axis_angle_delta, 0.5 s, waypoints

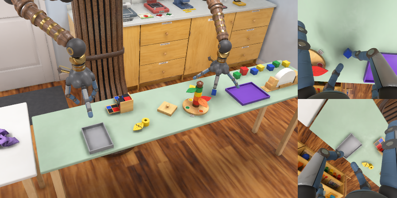R 748 -329 267, 0 0 -100, 1 100 0, 38, tips 0 -29 178, 143 0 160, 0 29 179, -146 0 158. L 663 571 83, 0 -1 -100, -74 67 -1, 45, tips 0 33 179, 146 0 158, 0 -32 179, -146 0 157. Base. Camera 1811 -499 1080, -71 35 -61, 42 91 4

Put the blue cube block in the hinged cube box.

right position: -0.1 0.0 0.1; gripper: 3.9; thumb: 0.0 0.0 0.0; index: 0.4 0.0 -0.4; middle: 0.0 -0.1 0.0; ring: 0.0 0.0 0.0
left position: 0.3 0.4 0.0; rotation: 0.99 -0.09 -0.13 1.0; gripper: 4.6; thumb: 0.0 0.0 0.0; middle: 0.0 0.0 0.0; ring: 0.0 0.0 0.0
base: 0.0 0.0 0.0
